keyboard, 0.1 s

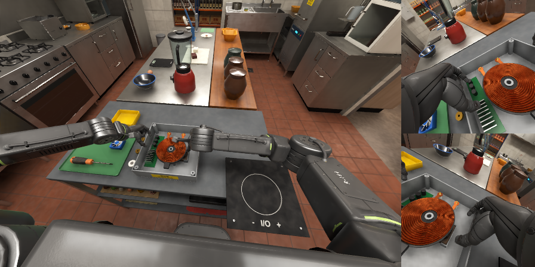R -48 494 333, -30 95 0, 12 3 99, 34, tips 13 7 105, 13 71 105, 6 36 62, -8 34 55, -18 33 50. L -242 496 355, 27 96 -5, -7 -3 -100, 32, tips 13 -9 104, 13 -72 105, 5 -37 62, -9 -34 55, -18 -33 50. Base. Head 6 52. Camera 624, 0 78 62, 100 0 0

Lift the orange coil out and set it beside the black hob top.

R> x1 middle -1 0 -1 ring -1 0 -1 L> x1 thumb 0 1 0 middle 0 0 1 ring 0 0 1 little 0 0 1
